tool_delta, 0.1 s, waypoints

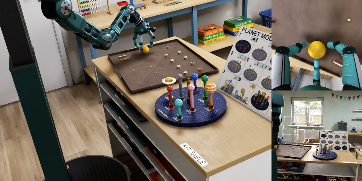R -41 707 1903, -1 100 0, -94 -1 -33, 69, tips 0 -43 152, 37 21 153, -37 22 153. Base. Camera 755, -6 46 89, 99 12 0

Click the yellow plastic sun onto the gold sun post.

R500500510501499500496t500503500i497498500m503498500 B500500500
